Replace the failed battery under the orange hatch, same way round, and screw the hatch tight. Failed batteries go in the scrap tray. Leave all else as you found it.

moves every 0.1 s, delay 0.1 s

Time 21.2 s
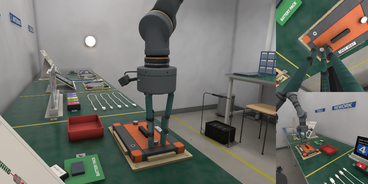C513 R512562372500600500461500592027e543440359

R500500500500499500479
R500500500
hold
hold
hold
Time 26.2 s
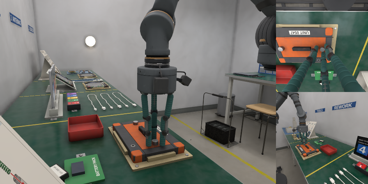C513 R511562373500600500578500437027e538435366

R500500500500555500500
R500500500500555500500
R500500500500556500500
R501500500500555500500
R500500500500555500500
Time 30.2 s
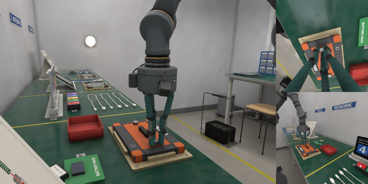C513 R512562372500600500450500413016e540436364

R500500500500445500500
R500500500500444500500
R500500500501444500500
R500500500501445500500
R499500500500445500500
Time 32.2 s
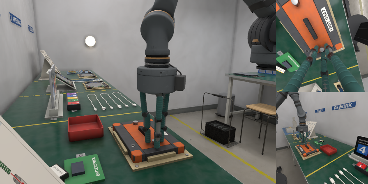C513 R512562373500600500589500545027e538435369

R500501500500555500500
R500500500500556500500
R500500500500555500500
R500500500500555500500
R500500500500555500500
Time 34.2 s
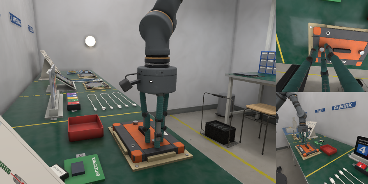C513 R511562373500600500416500554027e543439361

R500500500500556500500
R500499500501555500500
R500500499501555500500
R500500500500542500500
R500500500500520500500
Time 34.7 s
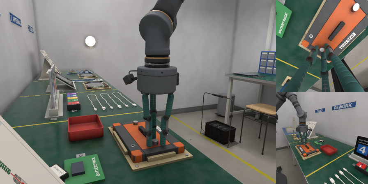C513 R512562372500600500497500600027e544440359

hold
hold
R500500500500500500500
R500500500500500500479
hold
hold
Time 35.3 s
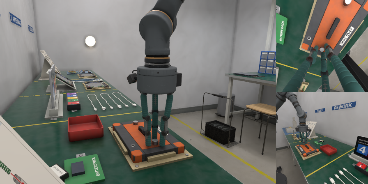C513 R511562372500600500502500600026e544440359

hold
hold
hold
hold
hold
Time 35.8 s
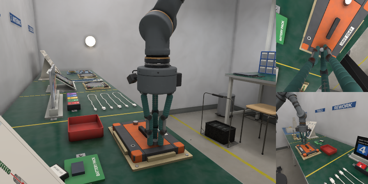C513 R512562372500600500502500600016e544440359

R500500500500488500500
R500500500500465500500
R500500500500450500500
R500500500500445500500
R500500500500444500500
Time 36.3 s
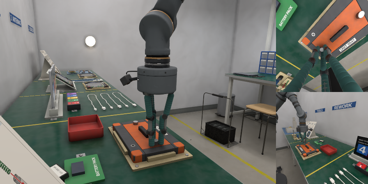C513 R512562372500600500450500587016e543439360

R500500500500444500500
R500500500500446500500
R500500500500445499500
R500500500500445499500
R500500500500445500500
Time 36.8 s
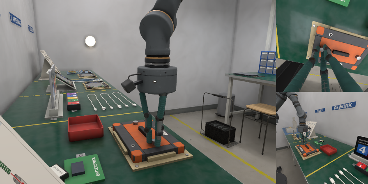C513 R511562372500600500400500499016e541438362

R500500500500445500500
R500500500500445500500e499500501
R500500500500445500500
R500500500501445500500
R500500500500444500500
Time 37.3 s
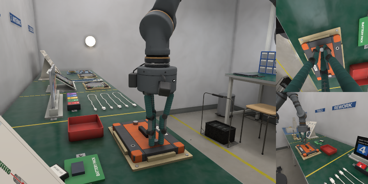C513 R512562372500600500450500413016e540437363

R500500500500445500500
R500500500501445500500
R500500500500444500500
R500501500500445500500
R500501500501445500500
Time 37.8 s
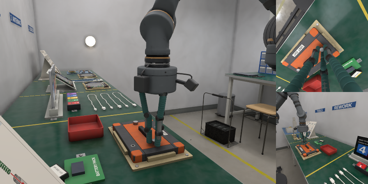C513 R512562372500600500551500414016e539436366

R500501500501445500500
R500501500500445500500
R500501500500444500500
R500501500501444500500
R500501500501446500500
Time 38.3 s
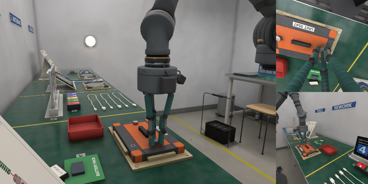C513 R512562372500600500600500501016e538435368

R500501501500445500500
R500500501500457499500
R500499500500480500500
R500498500
R500498500500500500500
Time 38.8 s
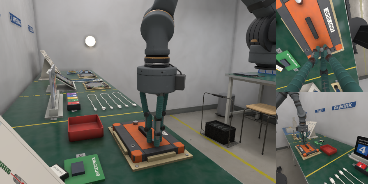C513 R512561372500600500576500565016e538434370

hold
hold
hold
R500500500500500500516
hold
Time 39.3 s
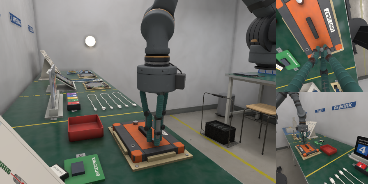C513 R512561373500600500576500565016e538434370

hold
hold
hold
hold
R500496501500503500500
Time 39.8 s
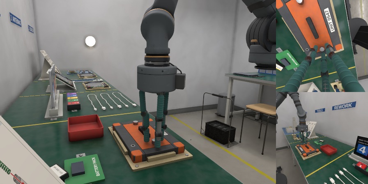C513 R512561373500600500576500565032e538434370

R499487502500507500500
R498485504500518500500
R498490507500534500500
R496496510500545500500
R495499511500550500500e500502500
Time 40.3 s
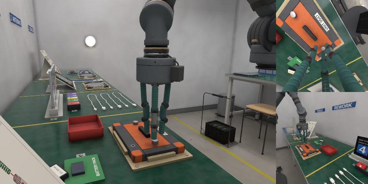C513 R510556376500600500597500523032e542432371

R496500512500552500500e499503499
R496499511500553500500
R496499512500552500500
R495499512500553500500
R495499512500553500500
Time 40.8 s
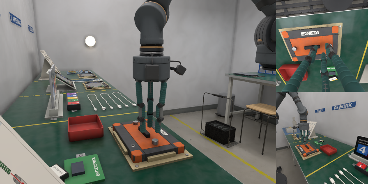C513 R508555382500600499572500431032e541433372

R496499511501552500500
R496500511501552500500
R495500512500553500500
R495499512500552501500
R496499512500552501500
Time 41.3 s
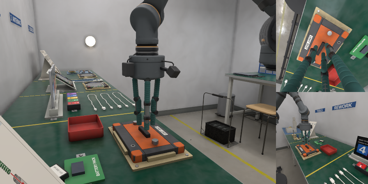C513 R505555388500600500481500402032e540436374

R496500511500553500500
R495500511500553500500
R495500512501552500500
R496500512501553500500
R496500511500553500500
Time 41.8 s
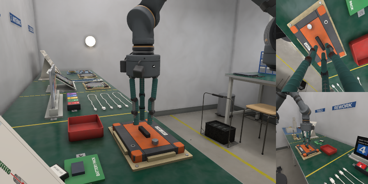C513 R503555395500600500407500463032e539438376

R496500511500552501500
R495500512500552501500
R496500512500552500500
R496500512500553500500
R495500511501553500500
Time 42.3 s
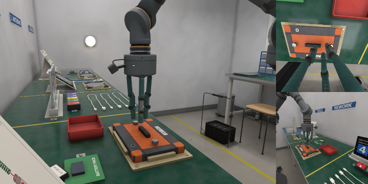C513 R501555401500600499418500558032e539441379

R495500511501553500500
R496500511500552500500
R496500511500550500500
R496501511501547500500
R496500508501539500500
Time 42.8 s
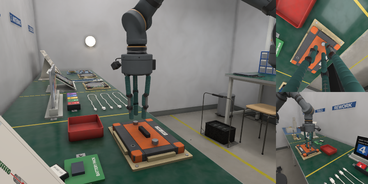C513 R498555407500600500501500600032e537445381

R498500506500529501500
R499500504500518501500
R499500502500508500500
hold
hold
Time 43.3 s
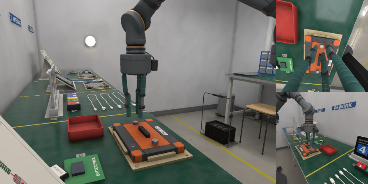C513 R498555409500600500531500595032e537446382

hold
R500508500
R500515499
R500517499
R500513500e498511499
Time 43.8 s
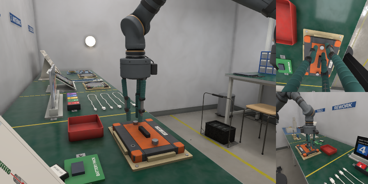C513 R498560409500600500531500595032e536449383

R500507500e500507498
Re500502499
R500500500
R500500500500500500474
R500500500
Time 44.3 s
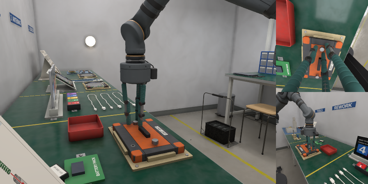C513 R498562409500600500531500595031e536451383

hold
hold
hold
hold
hold
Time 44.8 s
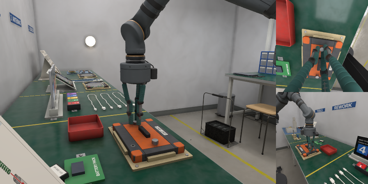C513 R498562409500600500531500595017e536451383

hold
R500500500500496500500
R500500500500476500500
R500500500500456500500
R500500500500447500500
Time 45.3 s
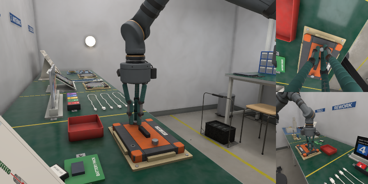C513 R498562409500600500497500600016e535450383

R500500500500445500500
R500500500500445500500
R500500500500444500500
R500500500500444500500
R500500500500445500500
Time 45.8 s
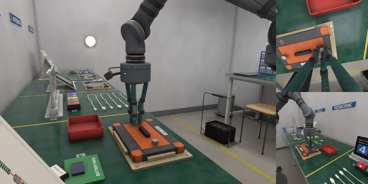C513 R498562409500600500412500547016e534448385

R500500500500445500500
R500500500500444500500
R500500500500444500500
R500500500500445500500
R500500500500446500500
